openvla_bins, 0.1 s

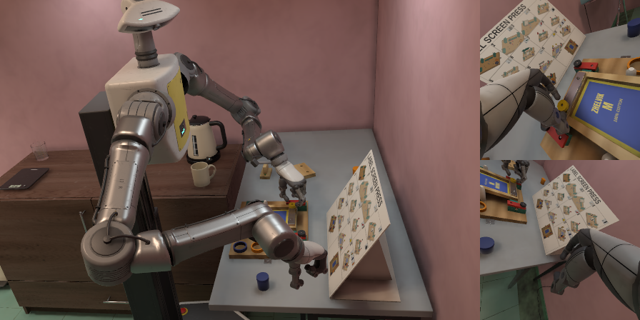R 170 303 1070, 11 89 45, 75 -37 54, 17, tips 16 27 122, 17 75 123, 7 47 80, -11 43 71. L 186 154 1507, 9 89 45, -70 -27 66, 17, tips 16 -27 122, 18 -74 124, 7 -47 80, -11 -43 71. Base. Camera 922, -11 -89 -45

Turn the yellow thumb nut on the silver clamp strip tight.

128 128 128 128 128 128 42 128 128 128 128 128 128 128 128 128 128 128 128 128 129 128 123 90 108 41 128 128 128 128 128 128 128 128 128 128 128 128 128 128 128
